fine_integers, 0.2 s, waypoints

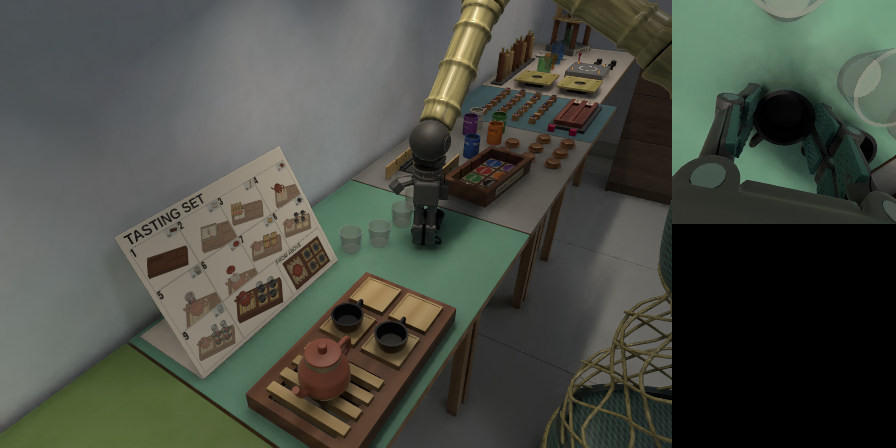R 637 -182 782, 0 -1 -100, -5 -100 1, 56. Camera 679 811 1460, 14 -82 -56, -99 -14 -4
63733,-18201,78177,31352,-792,-55,5615

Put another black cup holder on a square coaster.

64154,-17224,80075,31343,-637,-38,5145
